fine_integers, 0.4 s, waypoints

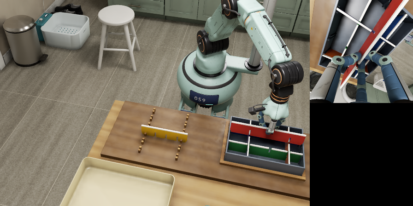R 452 273 124, 1 -1 -100, -100 -2 -1, 6, tips 0 -8 147, 10 7 148, -11 7 148. Base. Camera 1412 103 1085, -70 -18 -69, -26 97 1
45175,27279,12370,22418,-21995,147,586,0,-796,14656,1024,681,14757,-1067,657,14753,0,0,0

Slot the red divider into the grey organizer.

45019,27565,11822,22174,-21865,-671,0,0,563,13863,288,-365,14231,-392,-373,14257,6,-11,0
